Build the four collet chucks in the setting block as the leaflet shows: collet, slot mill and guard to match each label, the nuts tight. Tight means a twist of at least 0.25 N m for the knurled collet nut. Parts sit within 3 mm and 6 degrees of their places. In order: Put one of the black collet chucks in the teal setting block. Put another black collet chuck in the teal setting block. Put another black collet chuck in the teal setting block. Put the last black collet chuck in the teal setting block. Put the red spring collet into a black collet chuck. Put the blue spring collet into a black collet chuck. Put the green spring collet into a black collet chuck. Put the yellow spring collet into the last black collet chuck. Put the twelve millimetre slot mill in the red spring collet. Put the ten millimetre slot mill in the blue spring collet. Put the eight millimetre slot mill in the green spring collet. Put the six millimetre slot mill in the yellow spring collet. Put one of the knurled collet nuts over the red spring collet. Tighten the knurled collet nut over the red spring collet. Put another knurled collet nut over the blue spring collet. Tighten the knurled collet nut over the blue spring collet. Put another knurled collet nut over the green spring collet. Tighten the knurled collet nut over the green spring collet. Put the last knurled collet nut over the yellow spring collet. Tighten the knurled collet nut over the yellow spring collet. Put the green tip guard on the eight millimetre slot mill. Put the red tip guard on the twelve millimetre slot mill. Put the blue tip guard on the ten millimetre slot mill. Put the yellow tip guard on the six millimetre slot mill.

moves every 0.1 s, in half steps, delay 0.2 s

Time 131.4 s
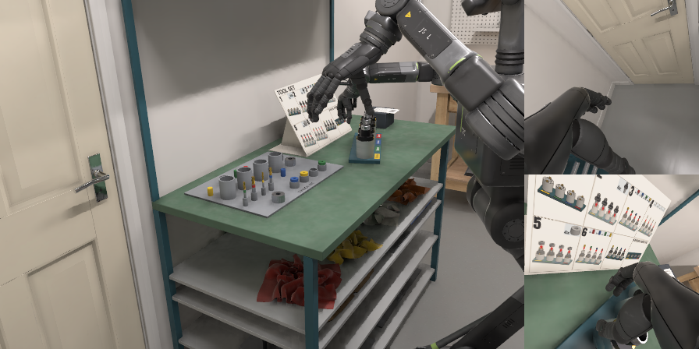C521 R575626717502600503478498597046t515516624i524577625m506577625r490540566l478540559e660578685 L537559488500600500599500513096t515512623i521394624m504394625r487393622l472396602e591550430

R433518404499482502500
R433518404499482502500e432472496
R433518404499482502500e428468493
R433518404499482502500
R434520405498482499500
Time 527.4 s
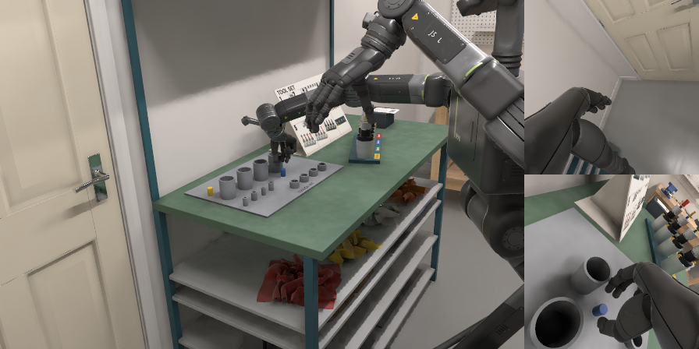C521 R510648665500600500550500586038t515520624i524574626m506573625r490540566l479539560e573580643 L534559471500600500598500520096t515512623i521394624m504394625r487393622l472396602e593549416

R504496501
R506496502
hold
hold
hold
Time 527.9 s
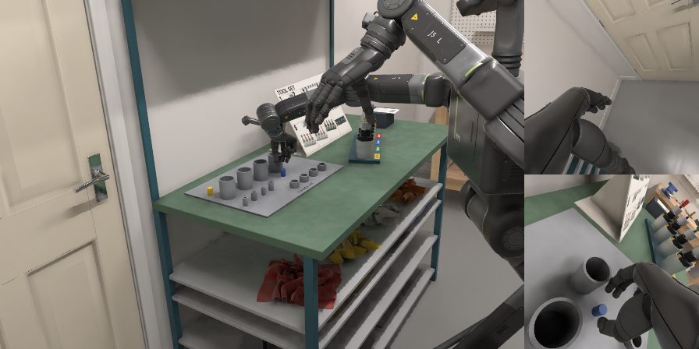C521 R510648665500600500550500587038t515520624i524574626m506573625r490540566l479539560e574580644 L534559471500600500598500520096t515512623i521394624m504394625r487393622l472396602e593549416

R503506497
R504516495500502500500
R507522495
R505522497
R504526498
R503526500
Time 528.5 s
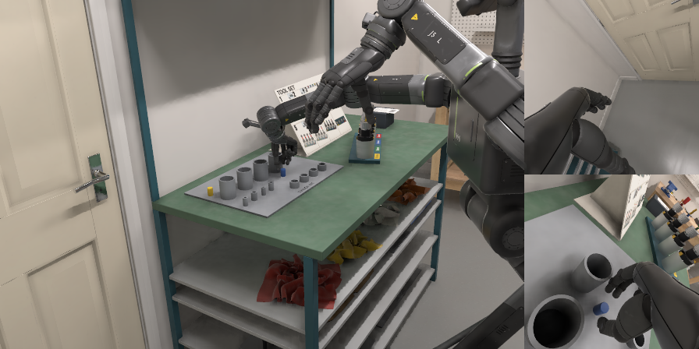C521 R510651664500600500551499586038t515520624i524574626m506573625r490540566l479539560e573582643 L534559471500600500598500520096t515512623i521394624m504394625r487393622l472396602e593549416

R500520500
R501514498
R501506498
R503500500499500502500
hold
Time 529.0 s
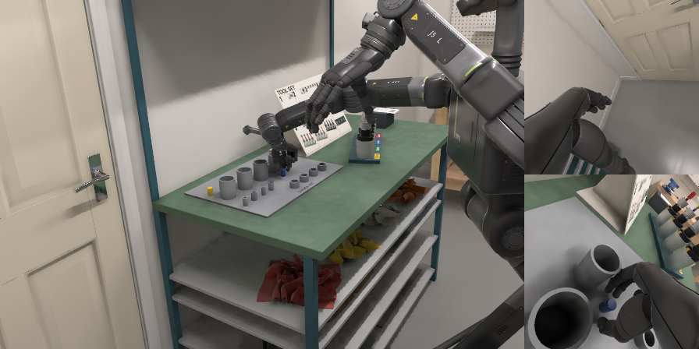C521 R510657664500600500551499586038t515520624i524574626m506573625r490540566l479539560e573585642 L534559471500600500598500520096t515512623i521394624m504394625r487393622l472396602e593549416

hold
hold
R501482498
R501466498
R502452501
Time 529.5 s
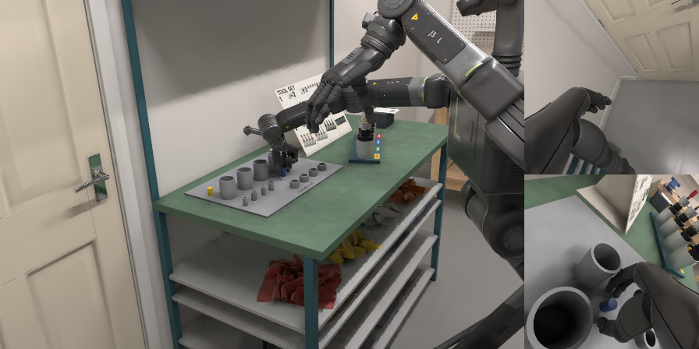C521 R511657664500600500551500586038t515520624i524574626m506573625r490540566l479539560e573585642 L534559471500600500598500520096t515512623i521394624m504394625r487393622l472396602e593549416

R503454503
R500468503
hold
R500496500
hold
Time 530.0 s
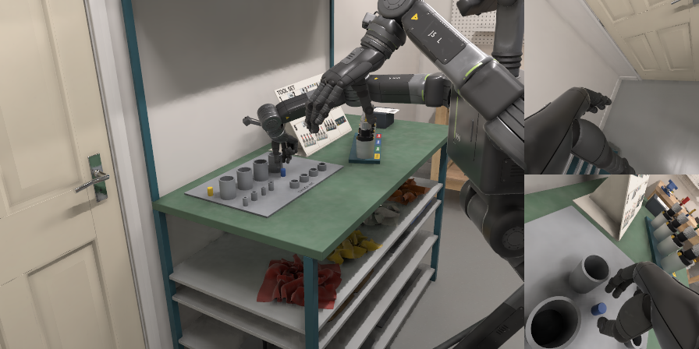C521 R510648665500600500551500586038t515520624i524574626m506573625r490540566l479539560e574580644 L534559471500600500598500520096t515512623i521394624m504394625r487393622l472396602e593549416

hold
hold
R504506498
R504516498
R504522498
R503524500
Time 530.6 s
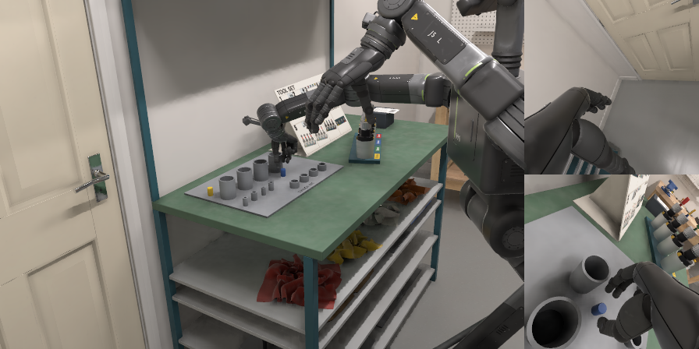C521 R511650664500600500551500586038t515520624i524574626m506573625r490540566l479539560e574581644 L534559471500600500598500520096t515512623i521394624m504394625r487393622l472396602e593549416

R503526500
R503528500
R501522498
R503514500
hold
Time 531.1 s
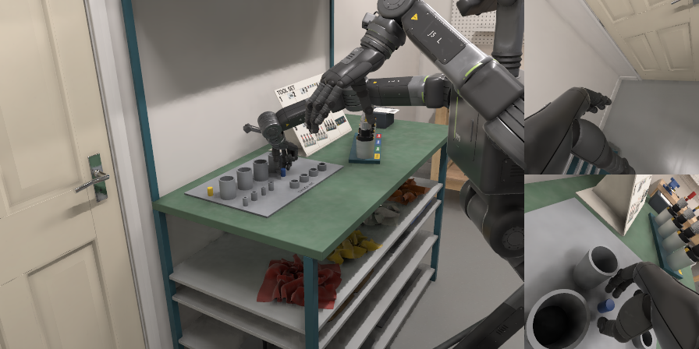C521 R511656664500600500551500586038t515520624i524574626m506573625r490540566l479539560e573584643 L534559471500600500598500520096t515512623i521394624m504394625r487393622l472396602e593549416

hold
hold
R501482498
R501464498
R503452500
R502452501
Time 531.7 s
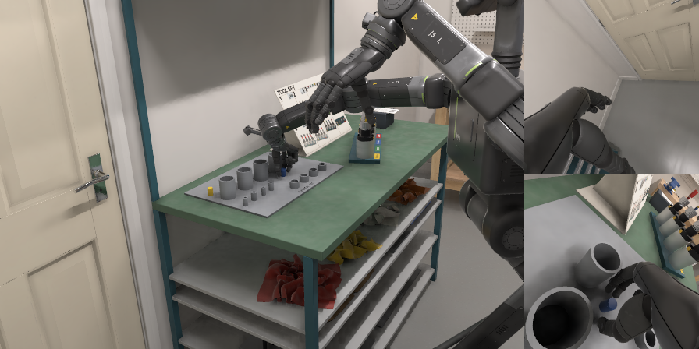C521 R511657664500600500551500586038t515520624i524574626m506573625r490540566l479539560e573585642 L534559471500600500598500520096t515512623i521394624m504394625r487393622l472396602e593549416

R502468501
hold
hold
hold
R503506500
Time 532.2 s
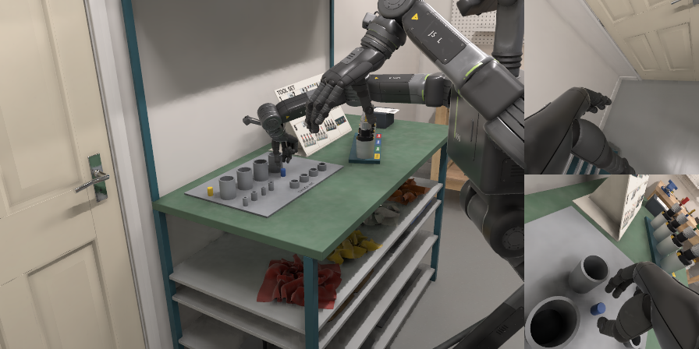C521 R511648664500600500551500586038t515520624i524574626m506573625r490540566l479539560e574580644 L534559471500600500598500520096t515512623i521394624m504394625r487393622l472396602e593549416

R503514500
R503522500
R501524498
R501528498
R503526500
R503520500
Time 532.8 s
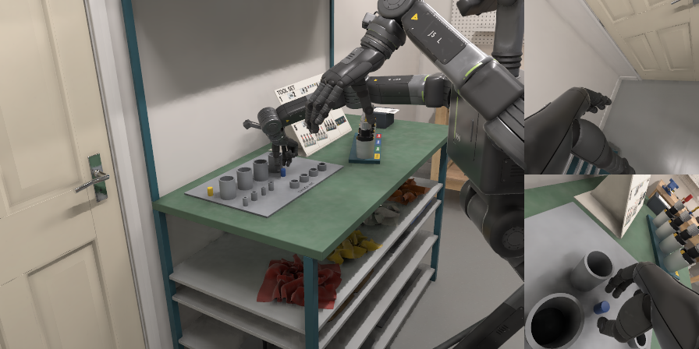C521 R511652664500600500551500586038t515520624i524574626m506573625r490540566l479539560e574582643 L534559471500600500598500520096t515512623i521394624m504394625r487393622l472396602e593549416

R503512500
hold
hold
hold
R500482500
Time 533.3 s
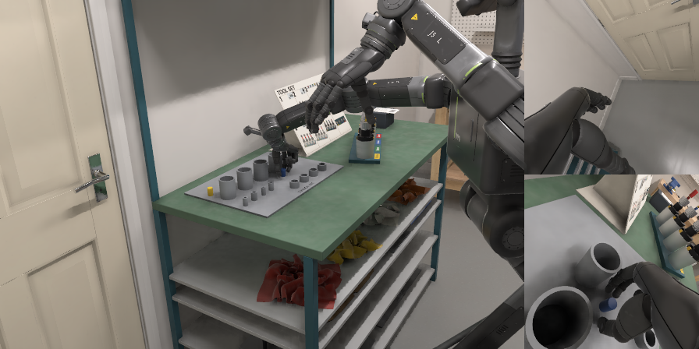C521 R511657664500600500551500586038t515520624i524574626m506573625r490540566l479539560e573585642 L534559471500600500598500520096t515512623i521394624m504394625r487393622l472396602e593549416

R500466500
R502452501
R504452501
R503466500
hold
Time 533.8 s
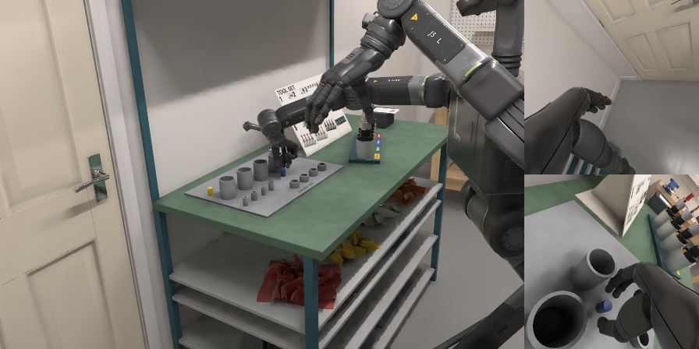C521 R511651664500600500551500586038t515520624i524574626m506573625r490540566l479539560e574581644 L534559471500600500598500520096t515512623i521394624m504394625r487393622l472396602e593549416

hold
hold
R502498501
hold
hold
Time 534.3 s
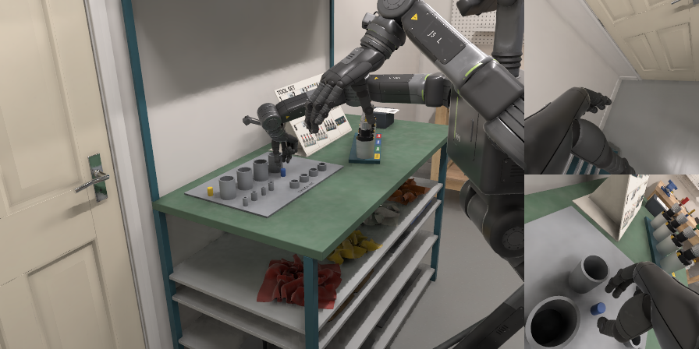C521 R511648664500600500551500586038t515520624i524574626m506573625r490540566l479539560e574580644 L534559471500600500598500520096t515512623i521394624m504394625r487393622l472396602e593549416

R503506500
R503516500
R501524498
R501526498
R503528500
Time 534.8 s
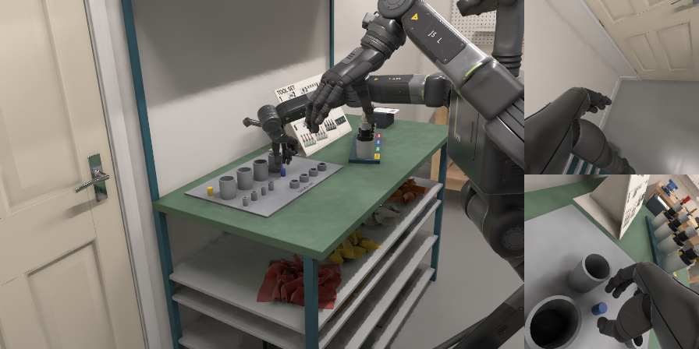C521 R511650665500600500551500586038t515520624i524574626m506573625r490540566l479539560e574581644 L534559471500600500598500520096t515512623i521394624m504394625r487393622l472396602e593549416

R503526500
R503520500
R503512500
hold
hold
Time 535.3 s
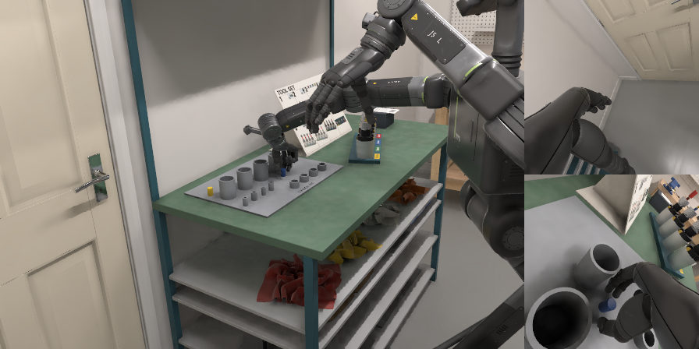C521 R511657664500600500551500586038t515520624i524574626m506573625r490540566l479539560e573585642 L534559471500600500598500520096t515512623i521394624m504394625r487393622l472396602e593549416

hold
Rt500505500i500494499m500496500
hold
Ri500494500m500496500
Rt500504500i500496500m500495500
Ri500496500
Rt500504500i500495500m500495500
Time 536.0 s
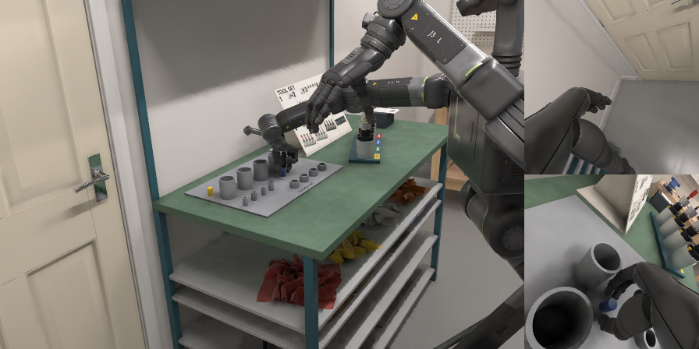C521 R511657664500600500551500586029t515525624i524568625m506569625r490540566l479539560e573585642 L534559471500600500598500520096t515512623i521394624m504394625r487393622l472396602e593549416

Rt500504500i500496500m500495500
Rt500504500i500496500m500495500
Rt500504500i500495500m500495500
Rt500504500m500495500
Rt500499500i500495500m500498500
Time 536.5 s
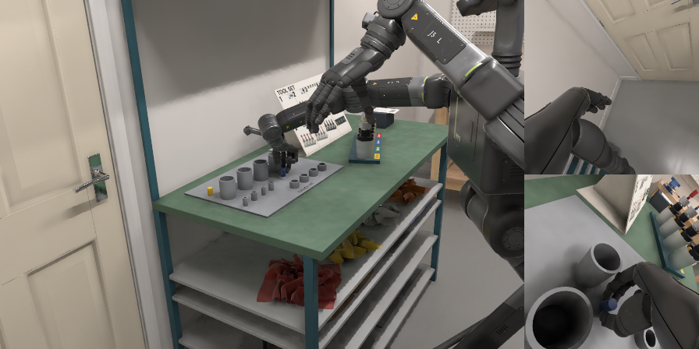C521 R511657664500600500551500586016t515530624i524561625m506561625r490540566l479539560e573585642 L534559471500600500598500520096t515512623i521394624m504394625r487393622l472396602e593549416

Rt500504499i500499499m500499499
Rt501510497i499497499m500497498r500500498l500501498
Rt501516495i499496498m499495497r500500497l501500497
Rt501512497r500500497l501501497
Ri499494498m500494498r500500497l501501497
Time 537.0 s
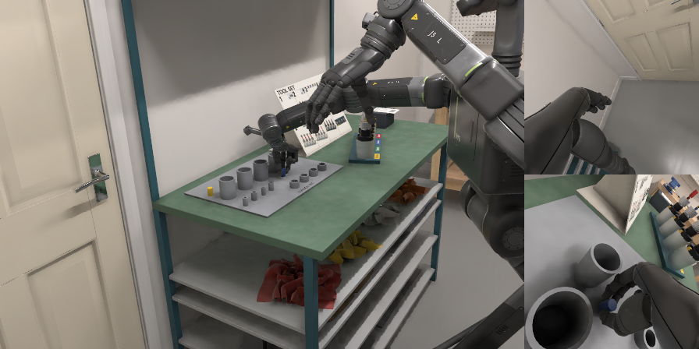C521 R511657664500600500551500586012t515532624i524558625m506559625r490540566l478539559e573585642 L534559471500600500598500520096t515512623i521394624m504394625r487393622l472396602e593549416

R501494498r500500497
R501488498t500510497r500500497l500500498
R503476500r500500497l500500498
R502466501
R502464501r500501497l500501498
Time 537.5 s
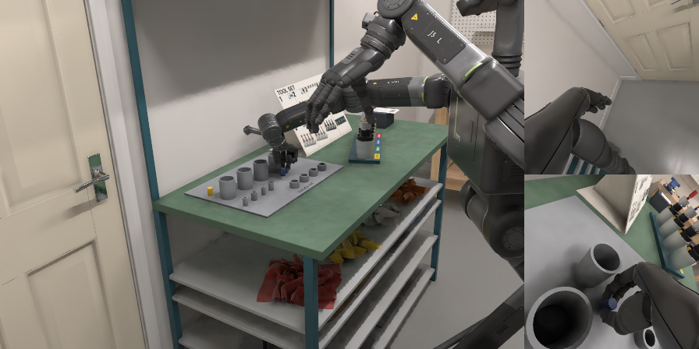C521 R511656664500600500551500586010t516533624i524558625m507559625r490540560l479540554e573584643 L534559471500600500598500520096t515512623i521394624m504394625r487393622l472396602e593549416

R503472500
R503482500
Rr499501499l500501499
hold
hold
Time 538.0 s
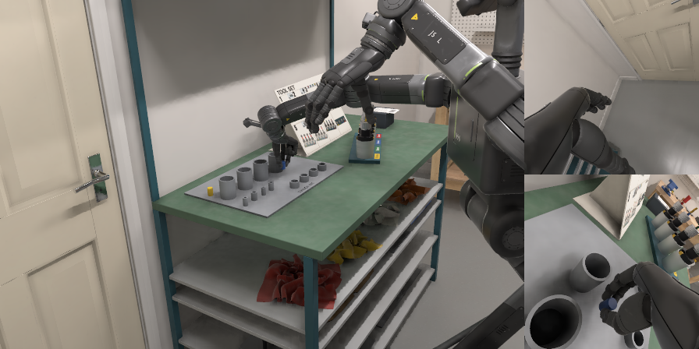C521 R511650664500600500551500586010t516533624i524558625m507559625r490541557l479541552e574581644 L534559471500600500598500520096t515512623i521394624m504394625r487393622l472396602e593549416

R512484508501500498500r500501499
R527470521
R549460541500502500500
R569458558
R581458568500504497500
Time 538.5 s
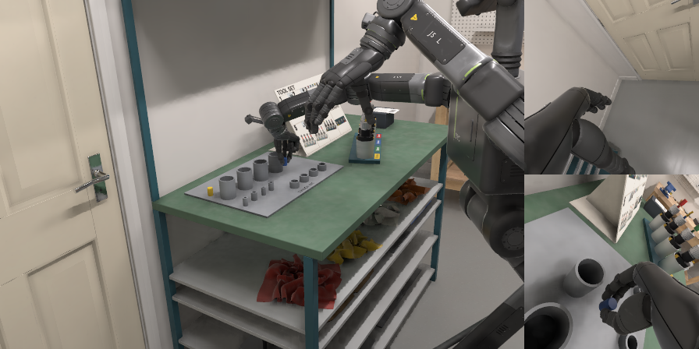C521 R514646667500600500551499586010t516533624i524558625m507559625r490542556l478542551e576580647 L534559471500600500598500520096t515512623i521394624m504394625r487393622l472396602e593549416

R586460572e576470562
R587460571500504497500t500512496i498494498m499493497r500501500
R585460569500504497500
R585460569501504496500
R584460571501504496500i499493498
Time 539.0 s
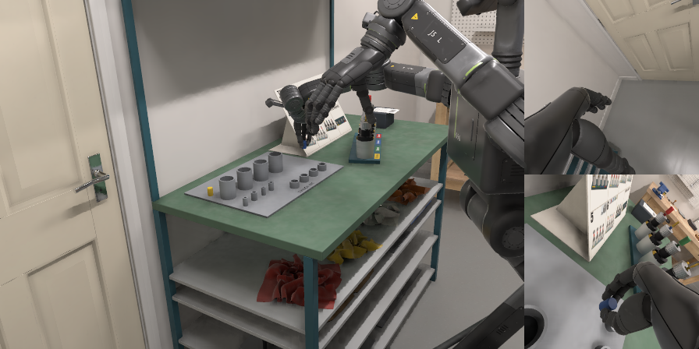C521 R536636686502600500554499584010t515534624i523558625m506559625r490543556l478542551e599572666 L534559471500600500598500520096t515512623i521394624m504394625r487393622l472396602e593549416

R584460571501506496500
R587460571501506496500
R585462569501504496500
R584460571501504496500
R584460571500504497500
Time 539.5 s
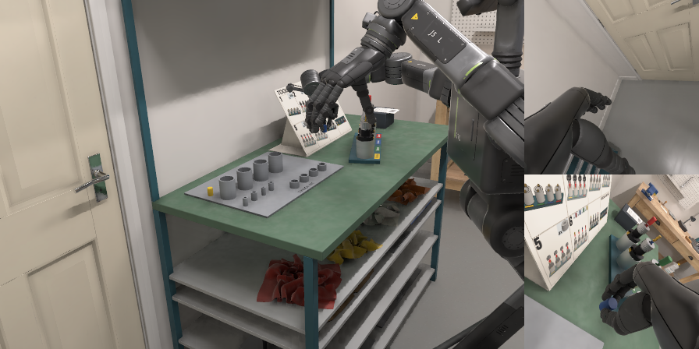C521 R555627703505600501557497582010t515534624i524558625m506559625r490543556l478542551e614571672 L534559471500600500598500520096t515512623i521394624m504394625r487393622l472396602e593549416

R584460571500506497500
R585460569503506497500
R584460568503504497500
R585460569501504496500
R584460571501504496500
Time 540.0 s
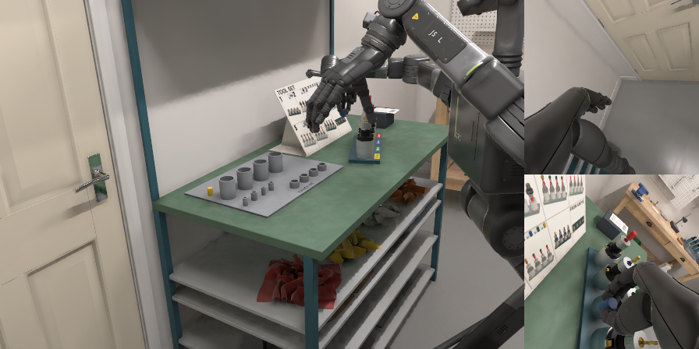C521 R576618721507600501560495580010t515534624i524558625m506559625r490543556l478542551e631573676 L535559471500600500598500520096t515512623i521394624m504394625r487393622l472396602e593549416

R583460570
R581464568501502498500
R570472556501502498500
R555482546
R533496526
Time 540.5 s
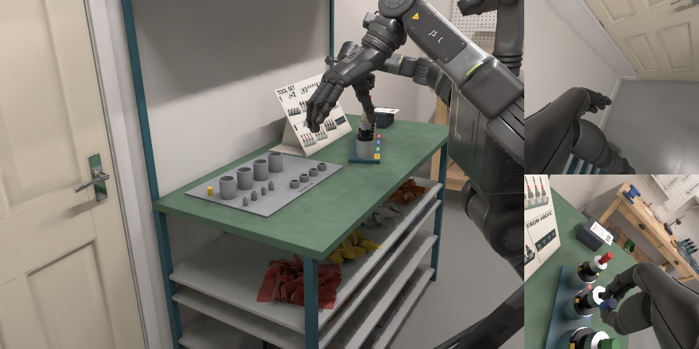C521 R598609739509600500562494578010t515534624i524558625m506558625r490543556l478542551e642576676 L535559471500600500598500520096t515512623i521394624m504394625r487393622l472396602e593549416

R514506512
Rt499512496
R497502497501502498500
R498498496
hold
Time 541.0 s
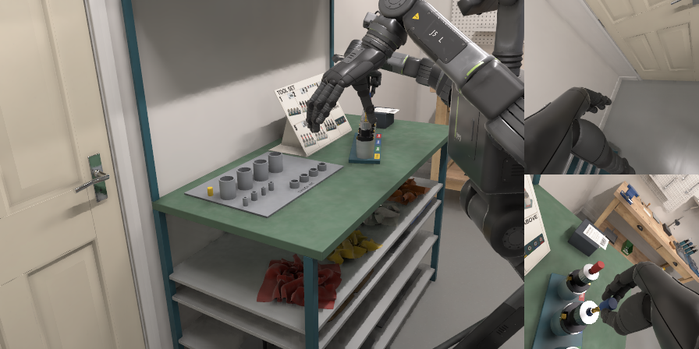C521 R604609744510600501562494578010t515534624i524558625m506559625r490543556l478542551e645577676 L535559471500600500598500520096t515512623i521394624m504394625r487393622l472396602e593549416

hold
hold
hold
R495496496
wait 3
R498500499
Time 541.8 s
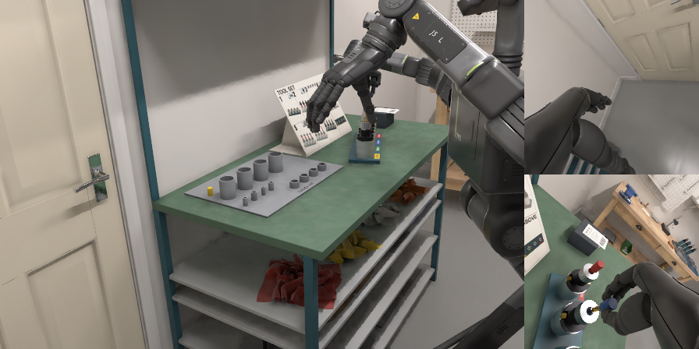C521 R603609744510599501562493578010t514534624i524558625m506559625r490543556l478542551e644576676 L535559471500600500598500520096t515512623i521394624m504394625r487393622l472396602e593549416

R500502500
R500502500
R498504499
R498506499
R500506497
R500506497
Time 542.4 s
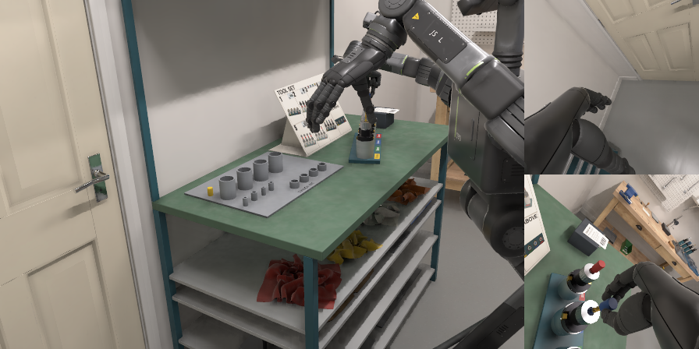C521 R603610744510599501563493578010t514534624i524558625m506559625r490543556l478542551e644576676 L535559471500600500598500520096t515512623i521394624m504394625r487393622l472396602e593549416

R500506497
hold
Rt501512496i498493497
hold
hold
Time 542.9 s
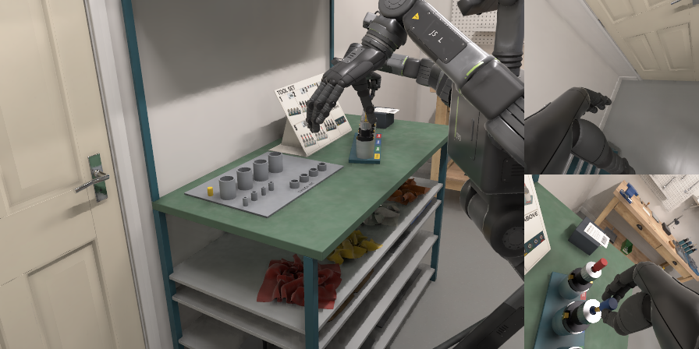C521 R603612744510599501562493578010t514534624i524558625m506559625r490543556l478542551e645577676 L535559471500600500598500520096t515512623i521394624m504394625r487393622l472396602e593549416

R497512497
R497524497t501507498i499495498m501495497
R498526499
R498516499t501508498m500495498
R497506497i499496499
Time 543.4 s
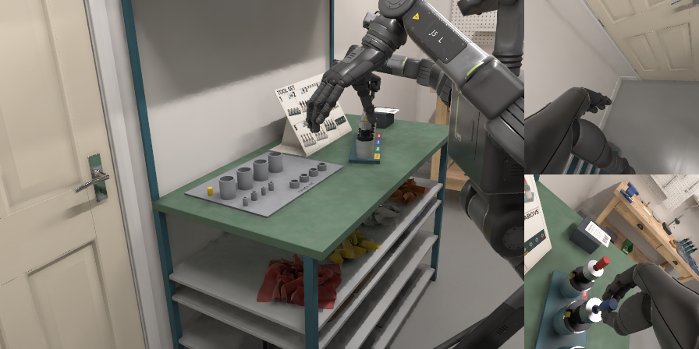C521 R603615744510599501563493578010t514533624i523557625m506558625r490543556l478542551e645577676 L535559471500600500598500520096t515512623i521394624m504394625r487393622l472396602e593549416

R497500497
hold
Rt501510497i499494498m500494497
Rt501512497i499493498m500493497
Rt500506499i499497499m500497499
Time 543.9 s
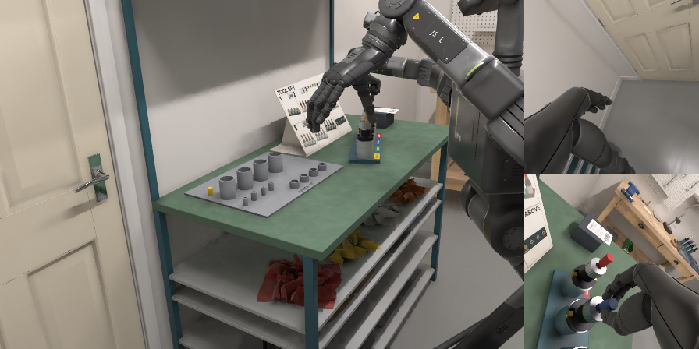C521 R603617744510599501563493578010t515533624i523558625m506559625r490543556l478542551e645577676 L535559471500600500598500520096t515512623i521394624m504394625r487393622l472396602e593549416

Rt500499500i500501500m500500501
Rm500501500
Rt500498500i500502500m500502500
Rt500498500i500502500m500502499
Rt500497500i500503500m500503500
Rt500492500i500510500m500510500r500498503l500498502
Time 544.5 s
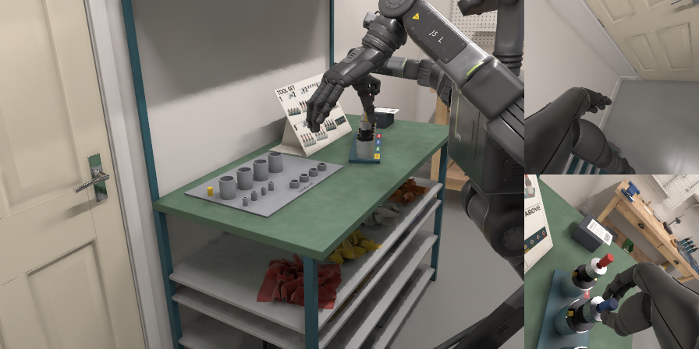C521 R603617744510599501563493578014t514531624i524559625m506560625r490543556l478542551e645577676 L535559471500600500598500520096t515512623i521394624m504394625r487393622l472396602e593549416

Rt501490500i500512500m500512500r500497504l500499502
Rm500509500r500497504l501498505
Rr500499505l500500504
Rt500499500r500500504l500499502
Rr500501503l500500502
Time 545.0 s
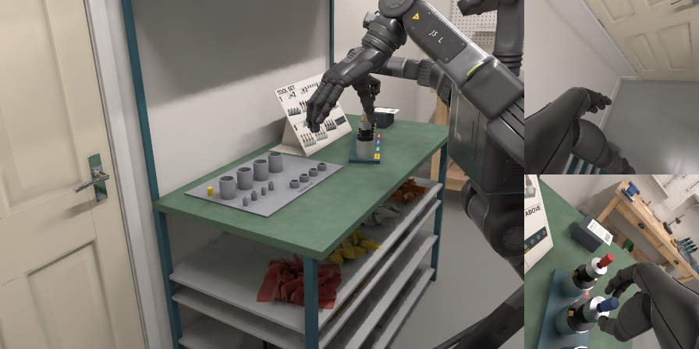C521 R603617744510599501562493578036t515521624i524572625m506573625r490540560l478540554e645577676 L535559471500600500598500520096t515512623i521394624m504394625r487393622l472396602e593549416

R498486499500498500500r500500502
R500468497500496500500r500500502
R483454486500492500500l501500502
R455454469500484500500
R426472451500476500500
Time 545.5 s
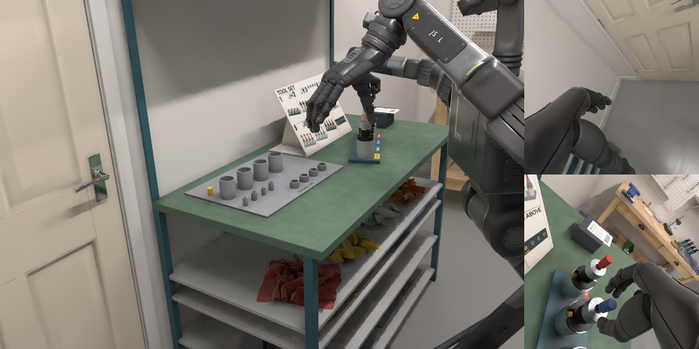C521 R603613744510599501561493579038t515520624i524573625m506573625r490540565l478540558e645577676 L535559471500600500598500520096t515512623i521394624m504394625r487393622l472396602e593549416

R412502439501468498500l500499501
R408526435501464498500
R408534435500462500500
R408536435499462502500
R409536437499460502500
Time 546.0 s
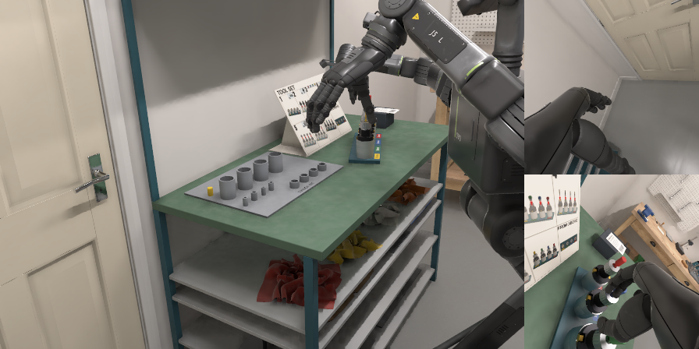C521 R586611733510599504543492590038t515520624i524573625m506574625r490540566l479539560e642576676 L535559471500600500598500520096t515512623i521394624m504394625r487393622l472396602e593549416

R409534437499460502500
R409534437500460500500
R409536437500464500500e457488497 Le500502500
R409540437499466502500e450486496
R420540446499472502500e451488495
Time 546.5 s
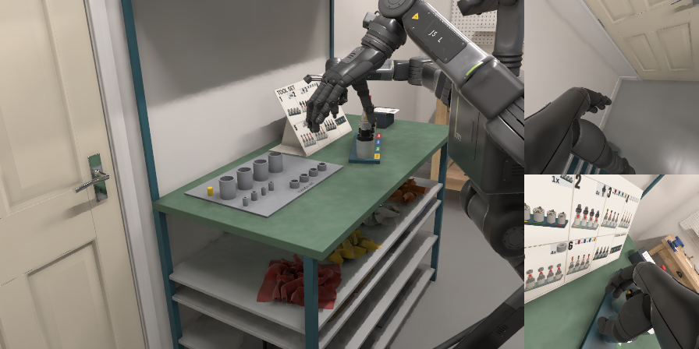C521 R564621718508599507510493599038t515520624i524573625m506574625r490540566l479539560e635575676 L535559471500600500598500520096t515512623i521394624m504394625r487393622l472396602e593549416

R442546457500478500500e460496494
R464540474500486500500
R485528487
R498516496
hold
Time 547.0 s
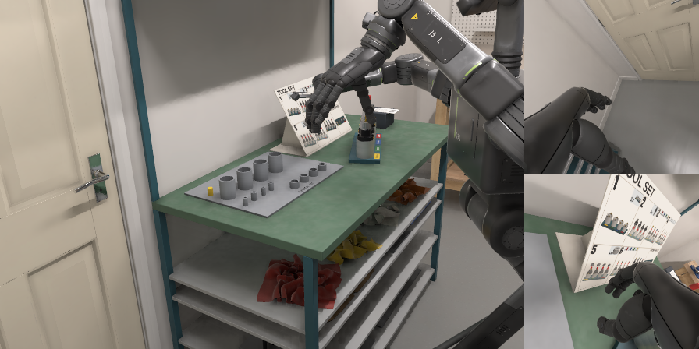C521 R546632705507599508488493599038t515520624i524573625m506573625r490540566l479539560e624573675 L534559471500600500598500520096t515512623i521394624m504394625r487393622l472396602e593549416

hold
hold
hold
hold
B502502500
B506509500
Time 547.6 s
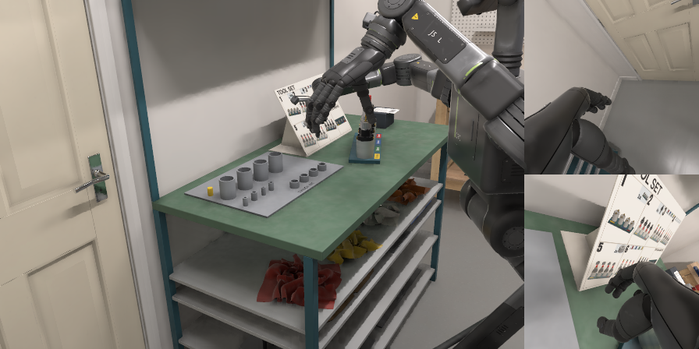C521 R546634705507599508487493599038t515520624i524573625m506573625r490540566l479539560e624573675 L534559471500600500598500520096t515512623i521394624m504394625r487393622l472396602e593549416

B513518500
B520528500
B527537501
R489496491501498498500 B531544501
B535549501
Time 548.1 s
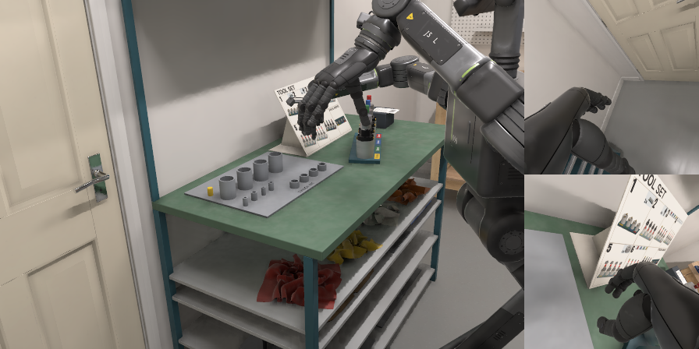C521 R537634695506600508488493599038t515520624i524573625m506574625r490540566l479539560e615573664 L527559461500600500598500520096t515512623i521394624m504394625r487393622l472396602e585550405

B537552501
B539554501
B538553501
B536550501
B534546501
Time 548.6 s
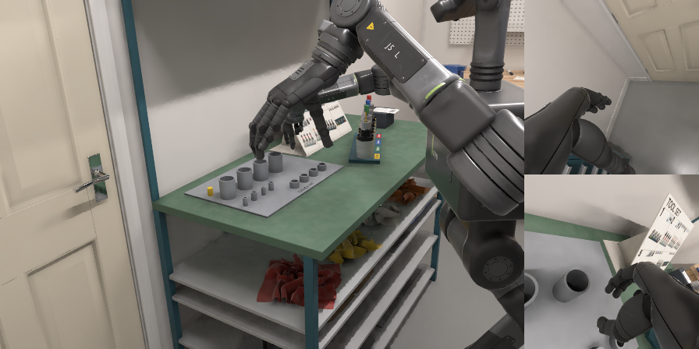C521 R517634670507599508486493599038t515520624i524573625m506573625r490540566l479539560e598573643 L507559436500600500598500520096t515512623i521394624m504394625r487393622l472396602e568550384

R503498500 B529539500
B523533500
B516524500
B509513501
hold
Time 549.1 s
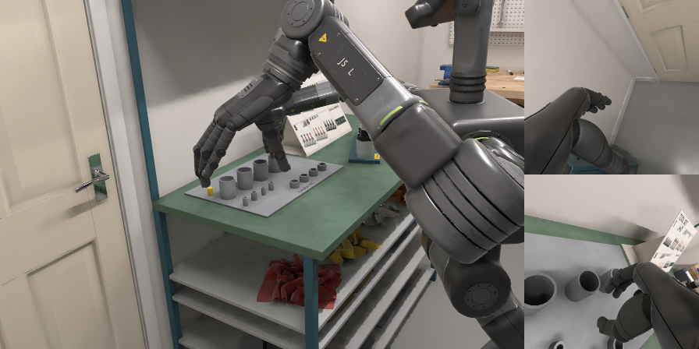C521 R500634649507599508486493599038t515520624i524573625m506573625r490540566l479539560e580573621 L490559414500600500598500520096t515512623i521394624m504394625r487393622l472396602e550549362

R505502507499500501500
hold
hold
hold
hold
